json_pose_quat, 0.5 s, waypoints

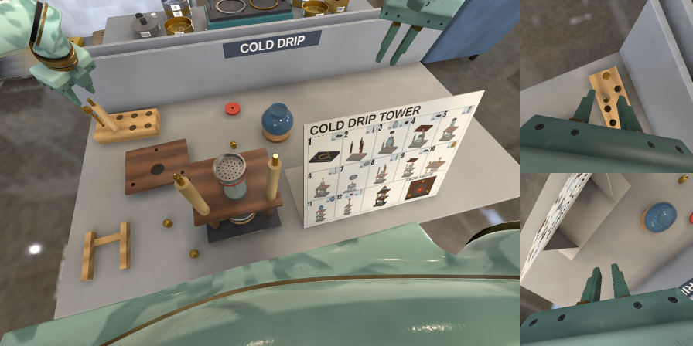R 501 -391 1022, 1 0 -100, 58 81 1, 19. L 701 347 906, 24 32 -91, 81 -59 0, 40. Base. Camera 152 -16 1294, 45 -11 -89, -24 -97 0
{"right": {"position": [0.501, -0.391, 1.022], "rotation": [0.002, 0.305, 0.952, 0.003], "gripper": 0.019}, "left": {"position": [0.701, 0.347, 0.906], "rotation": [0.092, -0.872, -0.443, -0.185], "gripper": 0.040}, "base": [0.000, 0.000, 0.000]}

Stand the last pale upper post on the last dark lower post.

{"right": {"position": [0.501, -0.391, 1.021]}, "left": {"position": [0.701, 0.345, 0.841], "rotation": [0.092, -0.871, -0.443, -0.190]}}
